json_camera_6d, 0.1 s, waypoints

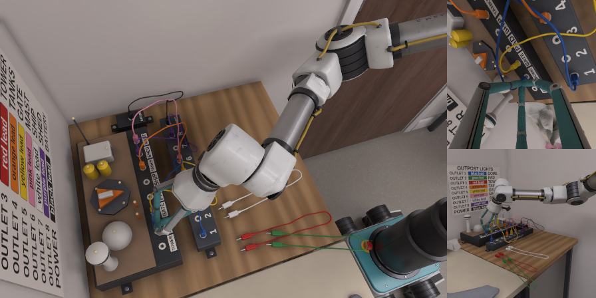R -144 164 719, -55 54 64, 63 77 -11, 0, tips 0 -5 199, 4 3 199, -5 4 199. Base. Camera 802, 5 -51 -86
{"arm": {"position": [-0.144, 0.164, 0.719], "rotation": [0.550, -0.341, 0.762, 0.630, 0.769, -0.110], "gripper": 0.000, "thumb": [0.000, -0.005, 0.199], "index": [0.004, 0.003, 0.199], "middle": [-0.005, 0.004, 0.199]}, "base": [0.000, 0.000, 0.000]}

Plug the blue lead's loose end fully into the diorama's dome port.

{"arm": {"position": [-0.141, 0.169, 0.730], "rotation": [0.547, -0.335, 0.767, 0.629, 0.770, -0.112], "gripper": 0.000, "thumb": [0.000, 0.001, 0.197], "index": [-0.003, -0.001, 0.196], "middle": [0.003, -0.002, 0.196]}, "base": [0.000, 0.000, 0.000]}
